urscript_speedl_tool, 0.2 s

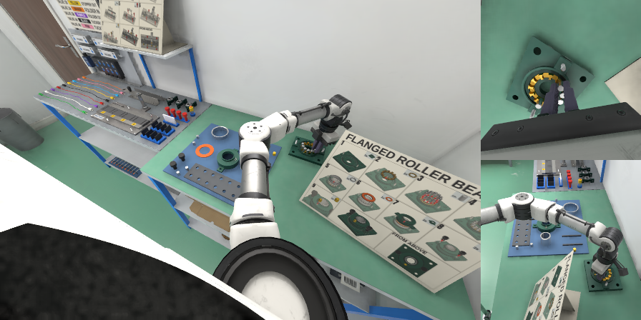R 356 543 526, 0 100 0, 31 0 -95, 12. Base. Head 26 50. Camera 1438, 0 77 64, 100 0 0

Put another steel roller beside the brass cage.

speedl(in_tool([0.000, 0.000, 0.018, 0.00, 0.00, 0.00]), a=5)
rq_move(238)
set_base([0.000, 0.000, 0.00])
set_head([0.00, 0.00])
